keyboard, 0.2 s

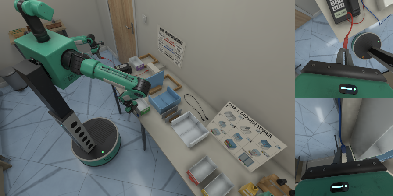R -107 1159 756, 50 81 -30, 67 -14 73, 14. L -506 974 1343, 17 98 -1, -10 1 -100, 7. Base. Camera 1190, -1 77 63, 100 2 0

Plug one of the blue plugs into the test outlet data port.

R> a14 r35 w14 q1 j2 x13 L> x7
